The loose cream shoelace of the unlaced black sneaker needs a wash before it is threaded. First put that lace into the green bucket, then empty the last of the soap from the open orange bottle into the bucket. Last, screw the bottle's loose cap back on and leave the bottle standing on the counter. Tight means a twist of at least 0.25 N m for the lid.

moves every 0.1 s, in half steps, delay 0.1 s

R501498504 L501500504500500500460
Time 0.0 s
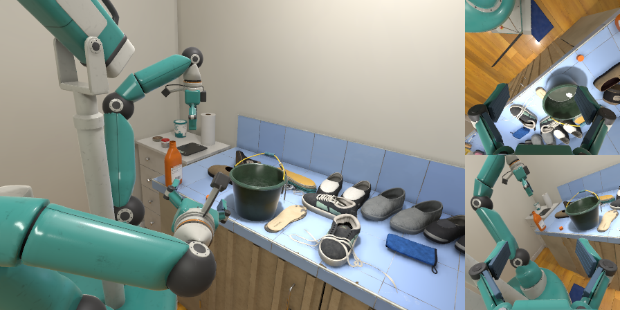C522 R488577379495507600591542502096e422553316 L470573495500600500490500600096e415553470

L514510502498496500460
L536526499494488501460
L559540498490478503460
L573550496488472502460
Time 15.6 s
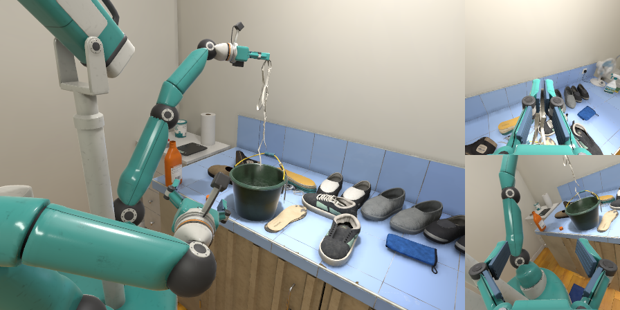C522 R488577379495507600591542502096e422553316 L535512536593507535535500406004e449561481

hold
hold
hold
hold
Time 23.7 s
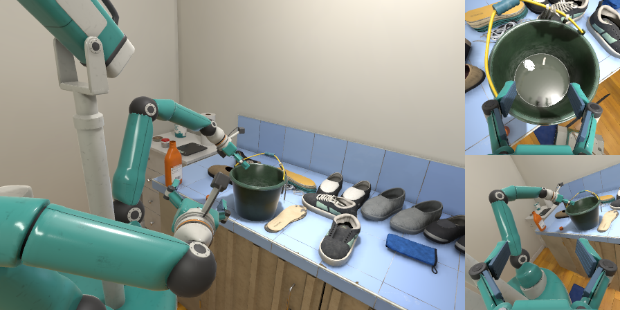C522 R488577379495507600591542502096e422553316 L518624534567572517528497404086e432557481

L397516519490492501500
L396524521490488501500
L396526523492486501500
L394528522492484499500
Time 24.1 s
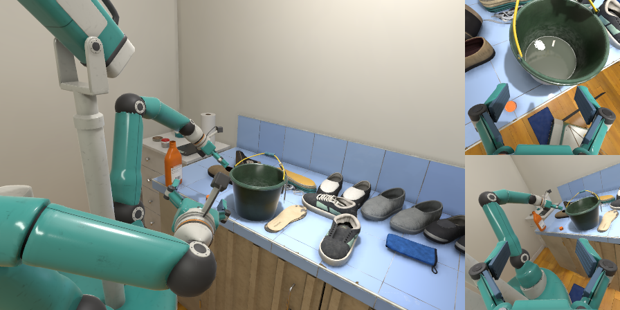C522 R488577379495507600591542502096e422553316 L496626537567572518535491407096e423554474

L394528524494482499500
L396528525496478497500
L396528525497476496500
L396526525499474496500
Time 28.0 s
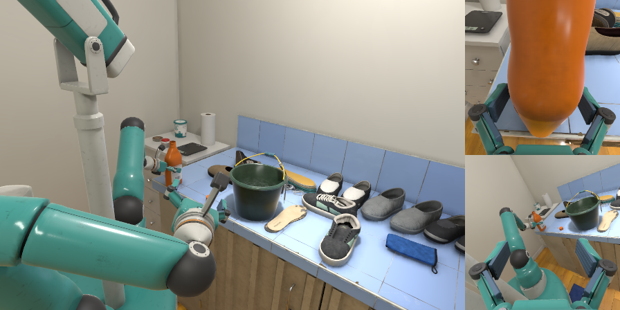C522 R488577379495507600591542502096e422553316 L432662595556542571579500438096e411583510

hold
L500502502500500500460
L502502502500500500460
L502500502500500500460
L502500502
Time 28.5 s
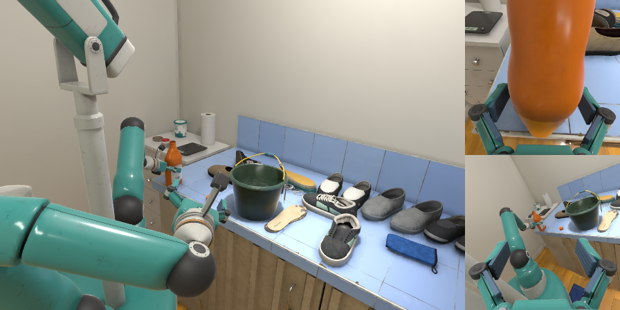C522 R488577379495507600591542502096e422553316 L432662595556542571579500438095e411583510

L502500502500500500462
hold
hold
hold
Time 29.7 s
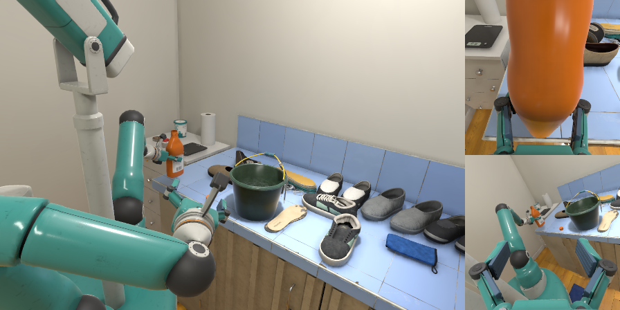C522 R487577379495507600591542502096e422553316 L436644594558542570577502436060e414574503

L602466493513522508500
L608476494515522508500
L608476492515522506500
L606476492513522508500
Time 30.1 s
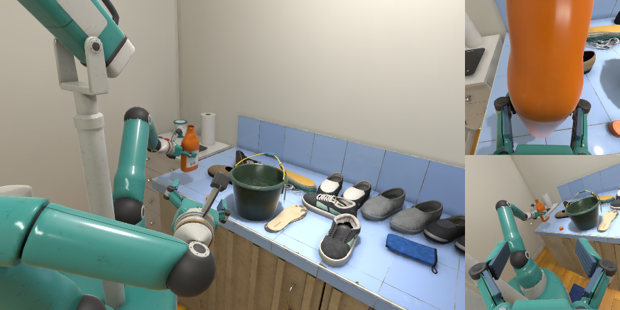C522 R488577379495507600591542502096e422553316 L457637593566539565565514426060e420571500

L606476492513524508500
L608476492513524508500
L608476492513522508500
L606476492515522508500
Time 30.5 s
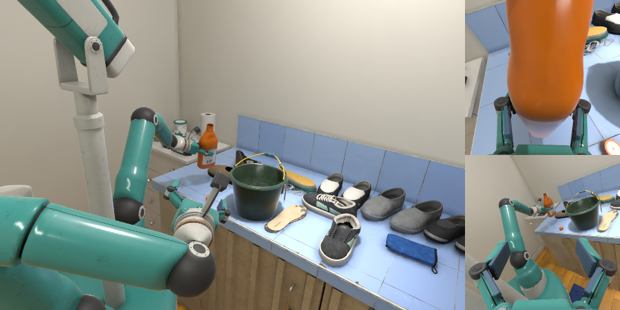C522 R488577379495507600591542502096e422553316 L481632591574537557551525418060e426571500

L606476490515522508500
L606476492513522508500
L606476492513522508500
L604474491517522508500
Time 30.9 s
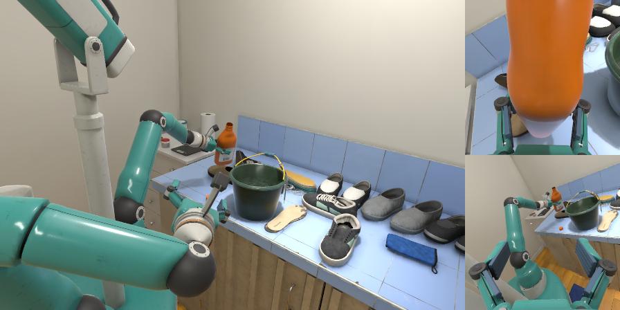C522 R488577379495507600591542502096e422553316 L504627588580536548535537414060e433573502

L602470489521522509500
L592468488525520509500
L580466486531516508500
L558466485535512509500
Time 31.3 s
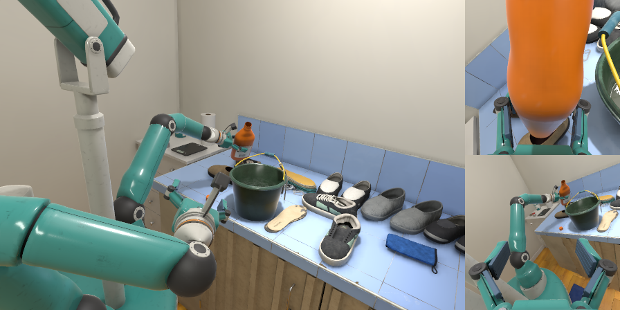C522 R488577379495507600591542502096e422553316 L525620585584535541518554418060e441577504

L538466485535508509500
L520468486535504507500
L510468487536500505500
L506472489536500505500
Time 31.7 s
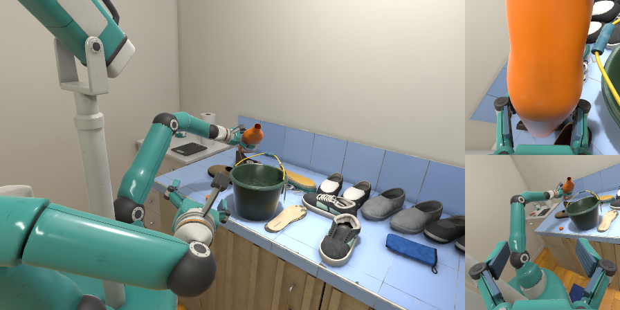C522 R488577379495507600591542502096e422553316 L532613582584528546511575434060e444575501

L503472490537500507500
L503476492537500507500
L503476492537502507500
L503478494537502507500
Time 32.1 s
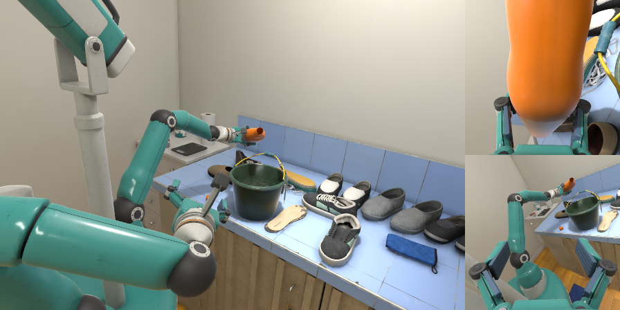C522 R488577379495507600591542502096e422553316 L533608579583518552507590457060e443571498

L501478496538500505500
L500478498538500505500
L502480498538500505500
L502482498538500505500
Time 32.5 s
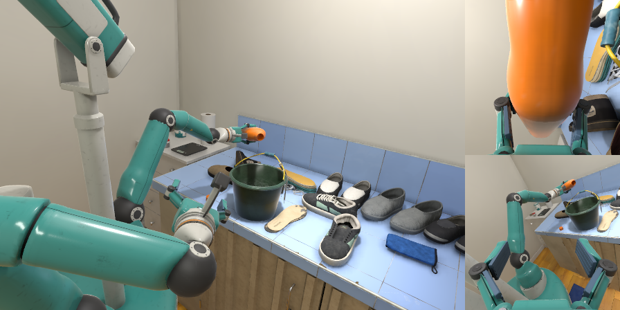C522 R488577379495507600591542502096e422553316 L533603577583507555503599484060e443570496

L503486496537500507500
L503484492537500507500
L504486488538500505500
L504486484538500505500
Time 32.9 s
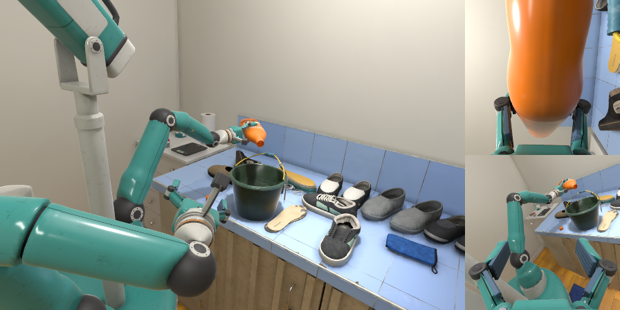C522 R488577379495507600591542502096e422553316 L533599576583495556498599512060e443570496

L504488482537500507500
L505488478537500507500
L505488476538500505500
L505488474538502505500
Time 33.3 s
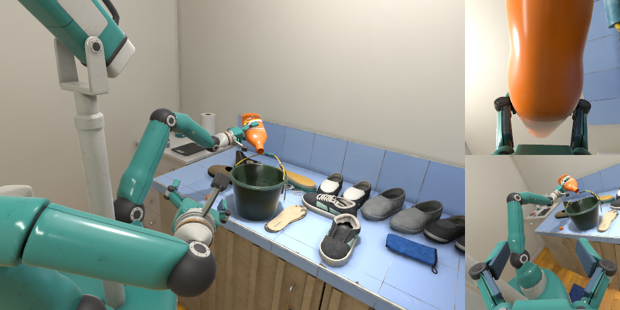C522 R488577379495507600591542502096e422553316 L534597571583483553493592540060e443570496

L507490475536502505500
L505490474536500505500
L505490474536500505500
L505492474535500507500
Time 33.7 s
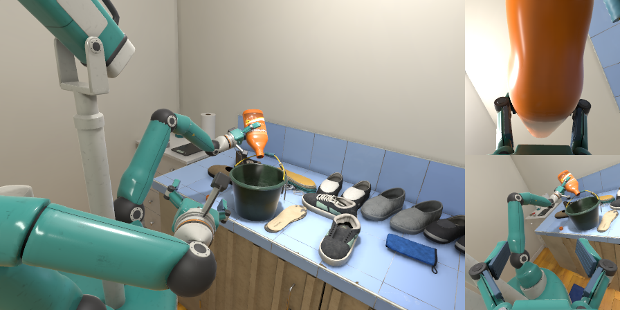C522 R488577379495507600591542502096e422553316 L535594565584473547490577563060e444570496

L505492476531500506500
L504494482526502503500
L506494487522502503500
L503496494512500502500
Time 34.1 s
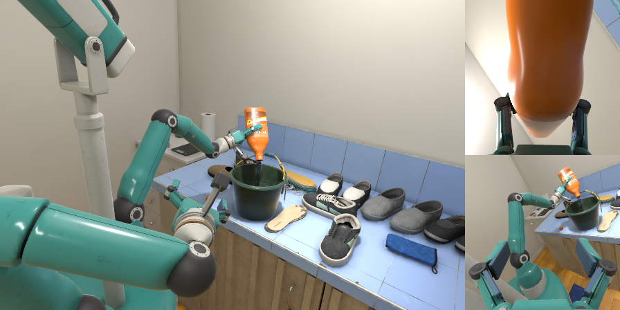C522 R488577379495507600591542502096e422553316 L536593559586466539488560579060e445571496

hold
L502500502500500500500
hold
hold
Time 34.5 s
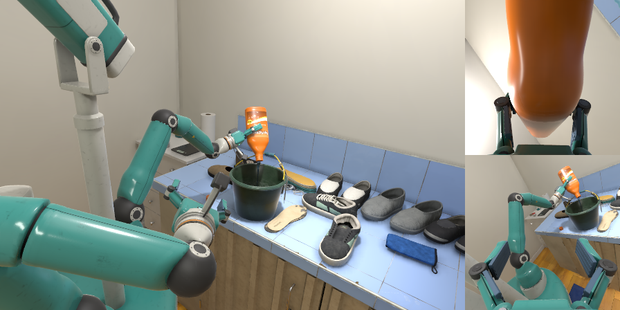C522 R488577379495507600591542502096e422553316 L536592559586466538487557581060e445571497

hold
hold
hold
hold
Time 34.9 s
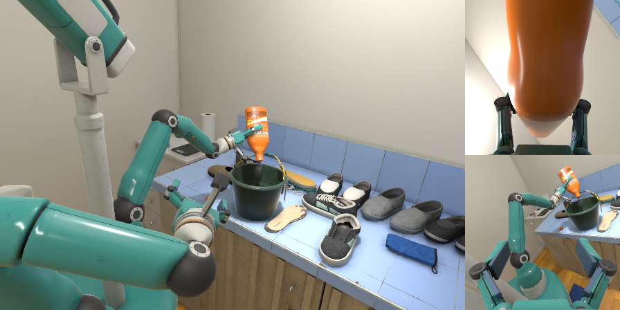C522 R488577379495507600591542502096e422553316 L536592559586466538487557581060e445571497

hold
hold
hold
hold
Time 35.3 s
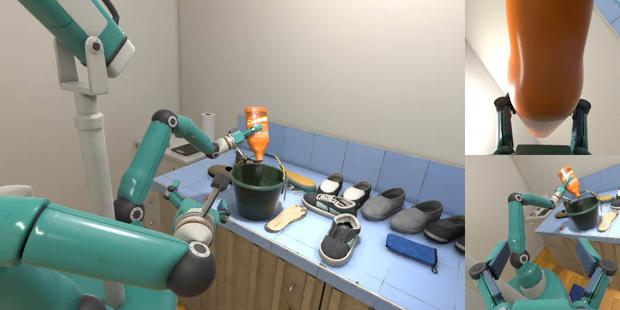C522 R488577379495507600591542502096e422553316 L536592559586466538487557581060e445571497

hold
hold
hold
hold
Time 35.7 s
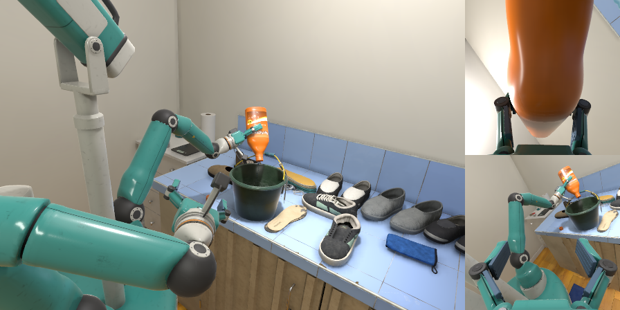C522 R488577379495507600591542502096e422553316 L536592559586466538487557581060e445571497

hold
hold
hold
hold
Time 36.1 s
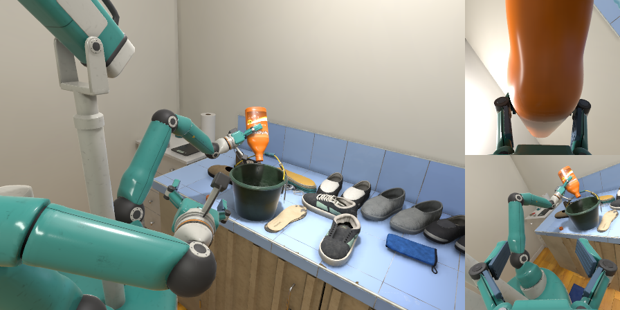C522 R488577379495507600591542502096e422553316 L536592559586466538487557581060e445571497

hold
hold
hold
hold
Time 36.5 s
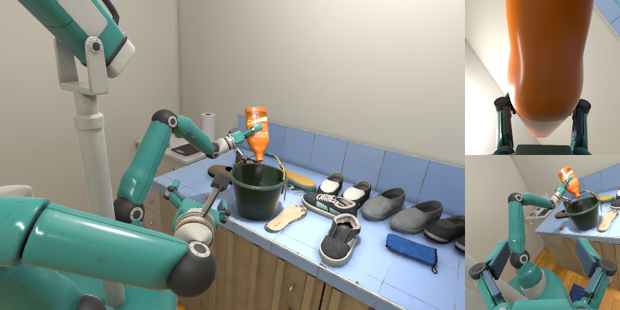C522 R488577379495507600591542502096e422553316 L536592559586466538487557581060e445571497

hold
hold
hold
hold
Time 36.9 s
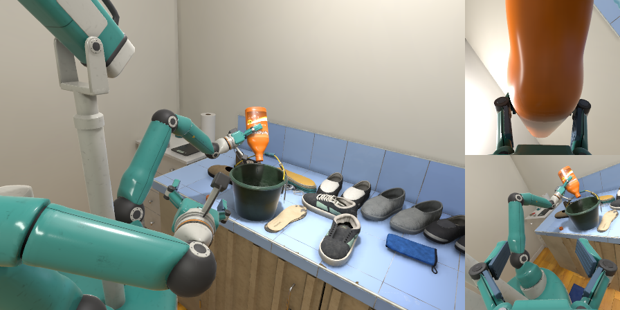C522 R488577379495507600591542502096e422553316 L536592559586466538487557581060e445571497

hold
hold
hold
hold
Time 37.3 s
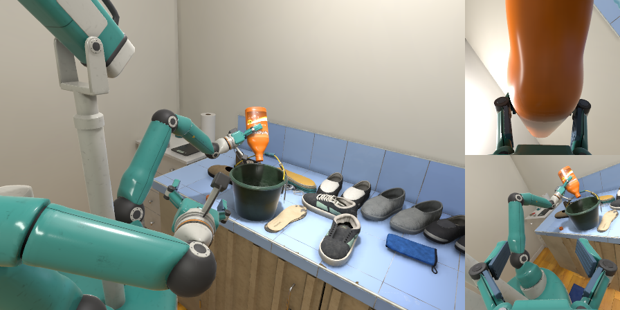C522 R488577379495507600591542502096e422553316 L536592559586466538487557581060e445571497

hold
hold
hold
hold
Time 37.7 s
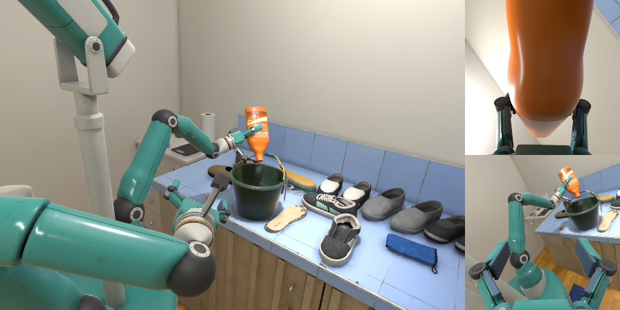C522 R488577379495507600591542502096e422553316 L536592559586466538487557581060e445571497

hold
hold
hold
hold
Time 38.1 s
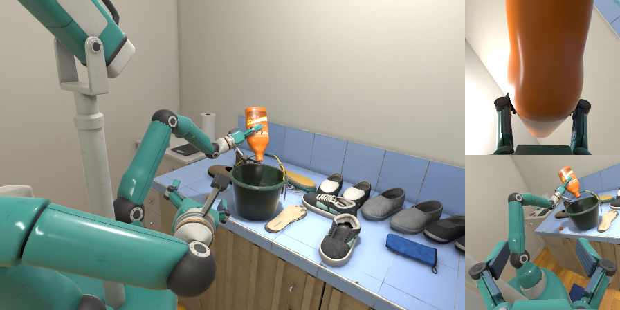C522 R488577379495507600591542502096e422553316 L536592559586466538487557581060e445571497

hold
hold
hold
hold
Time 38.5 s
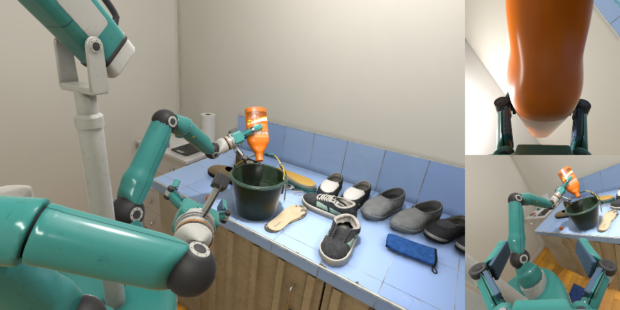C522 R488577379495507600591542502096e422553316 L536592559586466538487557581060e445571497

hold
hold
hold
hold
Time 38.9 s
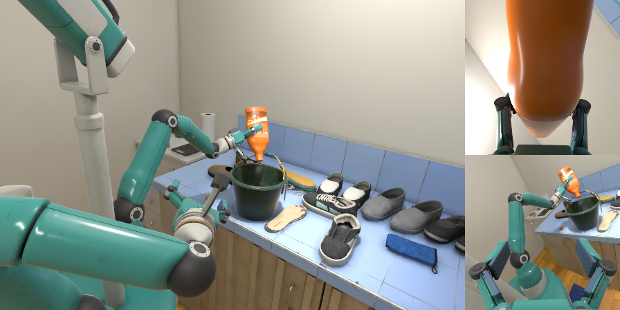C522 R488577379495507600591542502096e422553316 L536592559586466538487557581060e445571497

hold
hold
hold
hold
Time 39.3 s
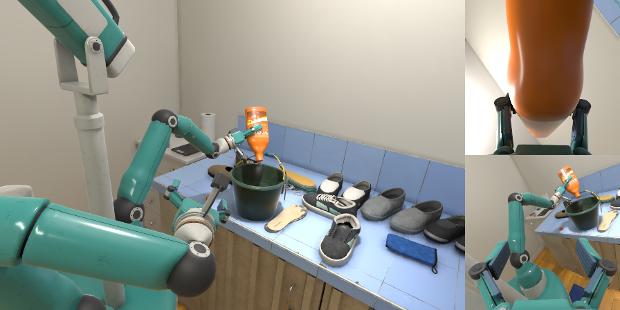C522 R488577379495507600591542502096e422553316 L536592559586466538487557581060e445571497

hold
hold
hold
hold
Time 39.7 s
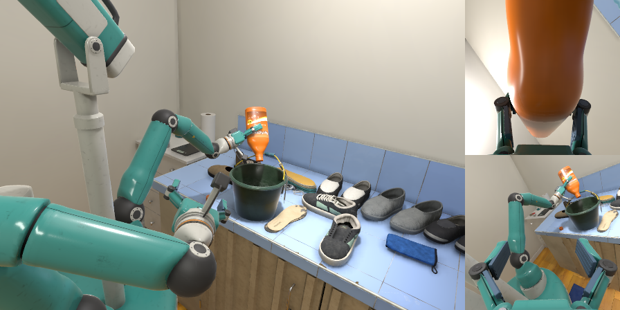C522 R488577379495507600591542502096e422553316 L536592559586466538487557581060e445571497

hold
hold
hold
hold
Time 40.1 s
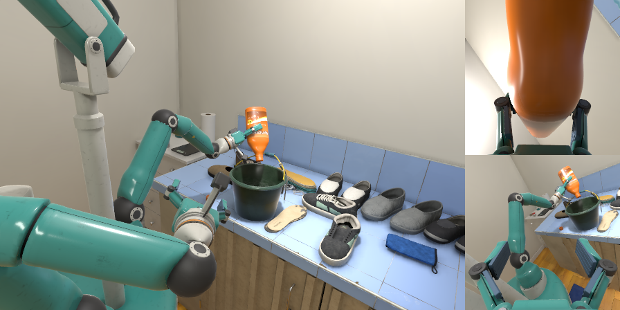C522 R488577379495507600591542502096e422553316 L536592559586466538487557581060e445571497

hold
hold
hold
hold
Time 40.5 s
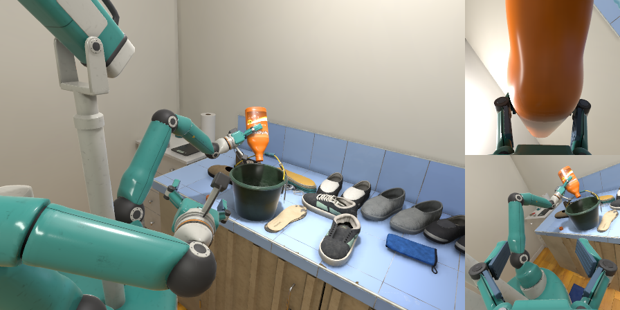C522 R488577379495507600591542502096e422553316 L536592559586466538487557581060e445571497

hold
hold
hold
hold
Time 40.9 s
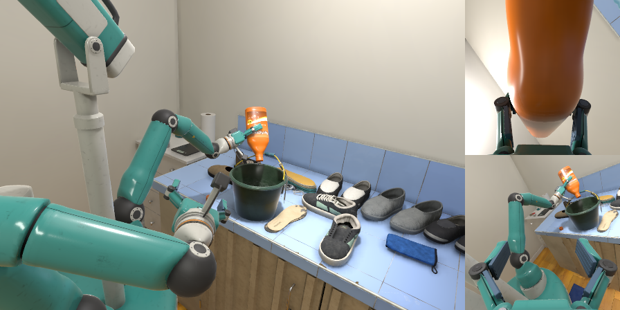C522 R488577379495507600591542502096e422553316 L536592559586466538487557581060e445571497

hold
hold
hold
hold
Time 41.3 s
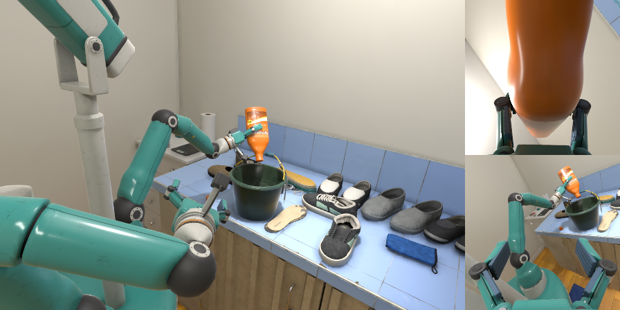C522 R488577379495507600591542502096e422553316 L536592559586466538487557581060e445571497

hold
hold
hold
hold
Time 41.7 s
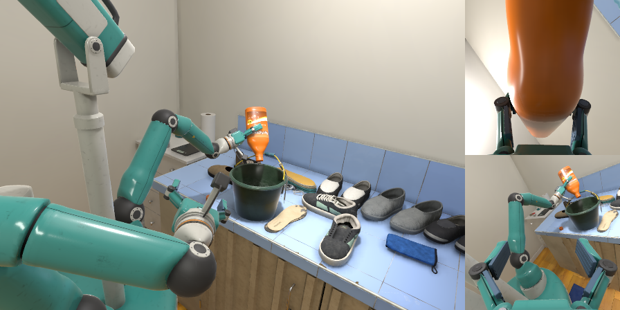C522 R488577379495507600591542502096e422553316 L536592559586466538487557581060e445571497

hold
hold
hold
hold
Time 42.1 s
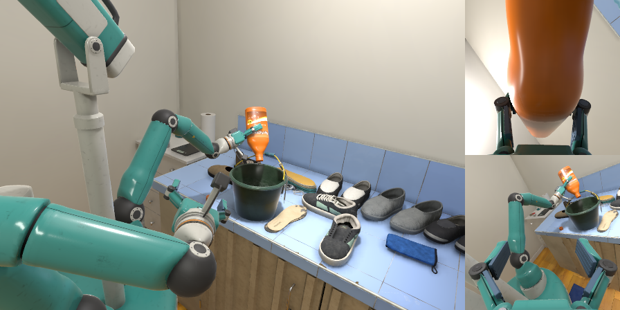C522 R488577379495507600591542502096e422553316 L536592559586466538487557581060e445571497

hold
hold
hold
hold
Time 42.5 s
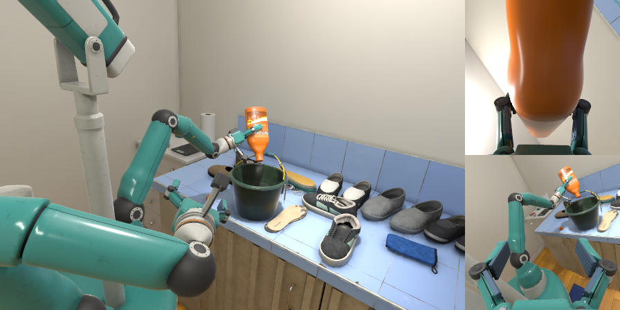C522 R488577379495507600591542502096e422553316 L536592559586466538487557581060e445571497

hold
hold
hold
hold
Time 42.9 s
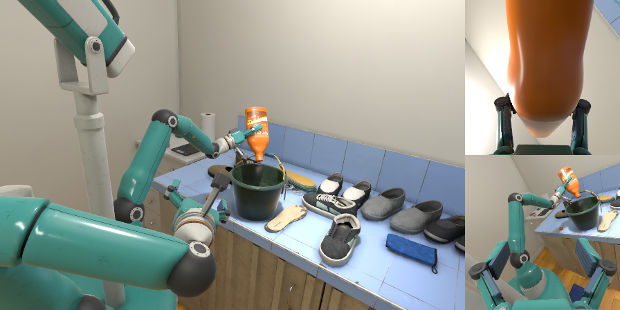C522 R488577379495507600591542502096e422553316 L536592559586466538487557581060e445571497

hold
hold
hold
hold
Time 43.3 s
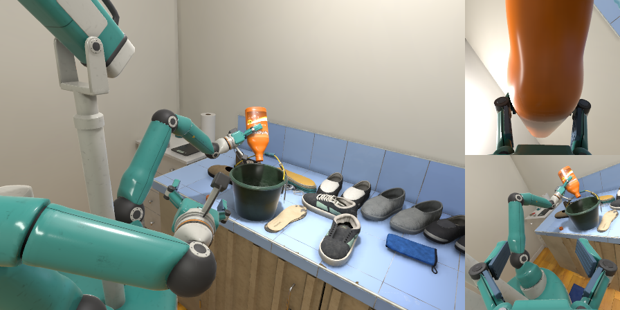C522 R488577379495507600591542502096e422553316 L536592559586466538487557581060e445571497

hold
hold
hold
hold
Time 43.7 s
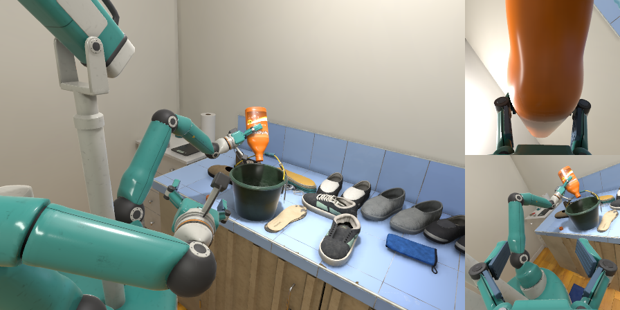C522 R488577379495507600591542502096e422553316 L536592559586466538487557581060e445571497

hold
hold
hold
hold
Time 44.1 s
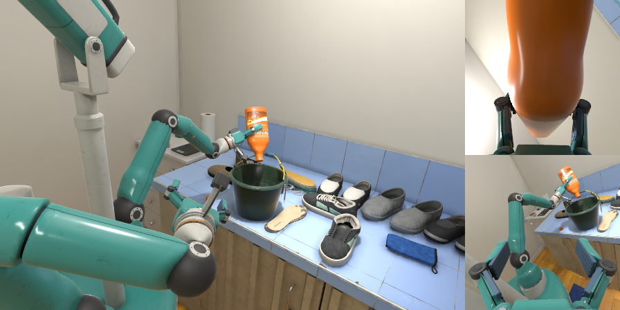C522 R488577379495507600591542502096e422553316 L536592559586466538487557581060e445571497

hold
hold
hold
hold
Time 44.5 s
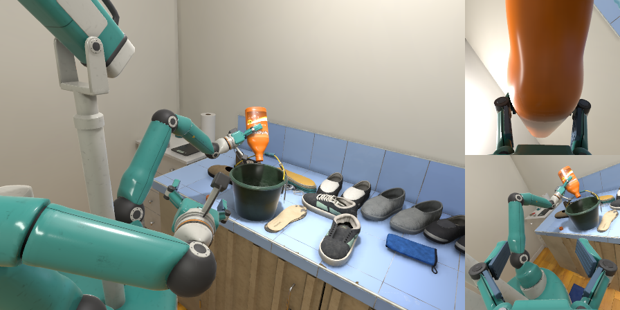C522 R488577379495507600591542502096e422553316 L536592559586466538487557581060e445571497

hold
hold
hold
hold
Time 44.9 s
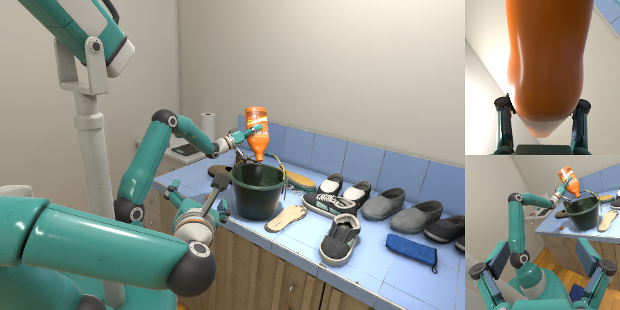C522 R488577379495507600591542502096e422553316 L536592559586466538487557581060e445571497

hold
hold
hold
hold
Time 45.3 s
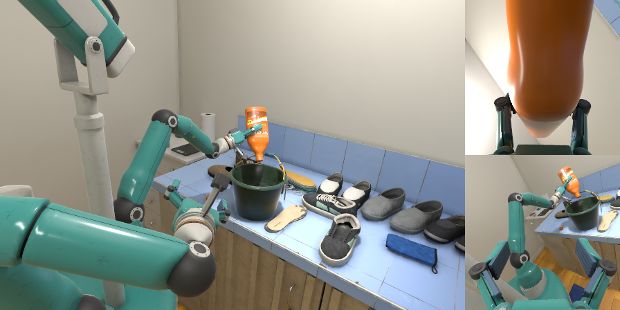C522 R488577379495507600591542502096e422553316 L536592559586466538487557581060e445571497

hold
hold
hold
hold
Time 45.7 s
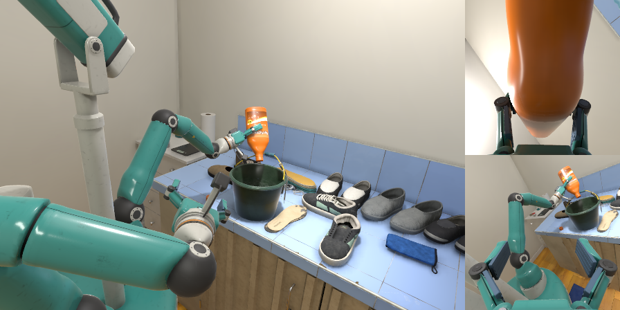C522 R488577379495507600591542502096e422553316 L536592559586466538487557581060e445571497

hold
hold
hold
hold
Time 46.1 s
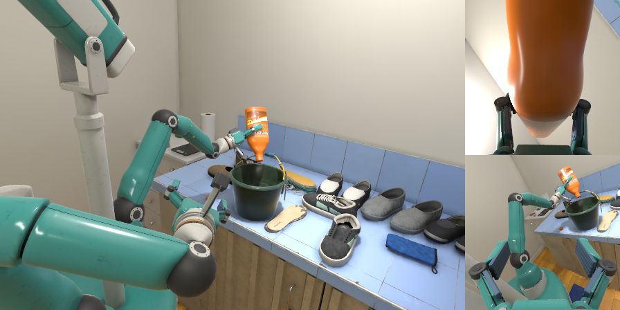C522 R488577379495507600591542502096e422553316 L536592559586466538487557581060e445571497

hold
hold
hold
hold
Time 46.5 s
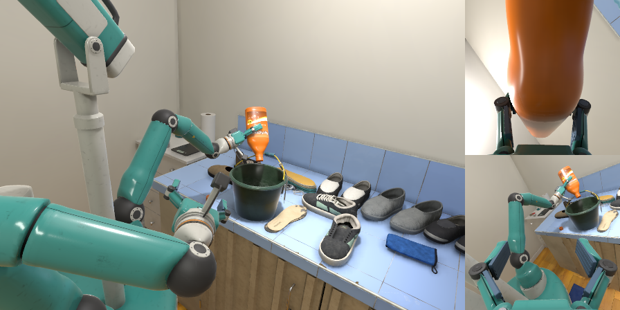C522 R488577379495507600591542502096e422553316 L536592559586466538487557581060e445571497

hold
hold
hold
hold
